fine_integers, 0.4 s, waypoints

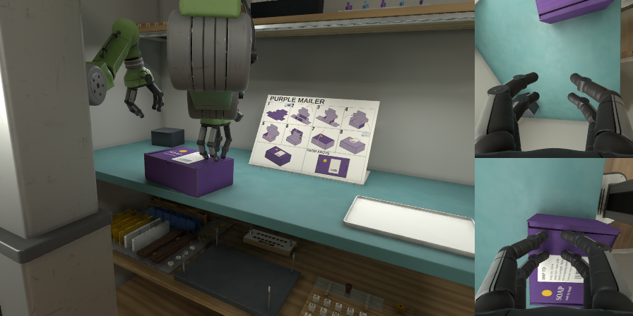R 437 23 99, 0 0 -100, -100 4 0, 19, tips 19 -16 146, 18 19 146, -18 19 147, -18 -16 146. L 487 339 206, 31 -1 -95, -89 36 -29, 50, tips 19 33 146, 18 -33 147, -18 -33 147, -18 33 146. Base. Camera -310 -454 320, 85 46 -25, 48 -88 3
43746,2269,9914,21729,-22686,-58,1884,1854,-1595,14575,1842,1889,14650,-1842,1897,14668,-1842,-1614,14600,48653,33929,20597,-16225,23734,-2703,4984,1879,3297,14641,1842,-3287,14686,-1842,-3266,14663,-1842,3270,14641,0,0,0

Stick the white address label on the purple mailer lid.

44177,2181,11745,21781,-22642,-57,2235,1855,-1907,14642,1842,1860,14652,-1842,1870,14671,-1842,-1983,14718,48728,33928,20567,-16231,23742,-2700,4988,1881,3305,14639,1842,-3273,14679,-1842,-3276,14657,-1842,3280,14635,5,-3,-2
